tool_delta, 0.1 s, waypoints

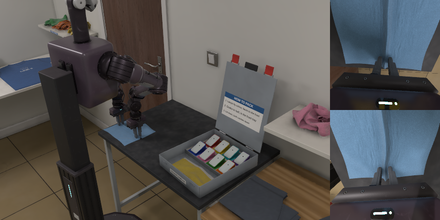R -233 1124 1778, 0 100 0, 78 0 63, 17. L -355 1124 1935, 0 100 0, -78 0 -62, 17. Base. Camera 1137, -3 48 88, 100 6 0

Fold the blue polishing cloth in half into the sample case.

R499501502499500502499 L500502502499499501499 B500500500
